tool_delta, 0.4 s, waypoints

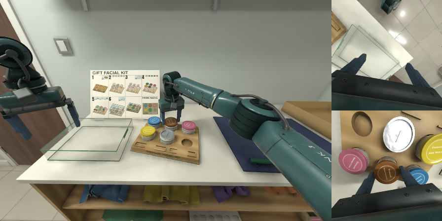R 27 331 481, 1 100 6, -96 3 -29, 69. L -346 223 283, 0 100 0, -87 0 -49, 110. Base. Camera 397, 0 49 87, 100 0 0

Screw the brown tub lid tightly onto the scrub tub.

R500499503497505500489 L500500500 B500500500
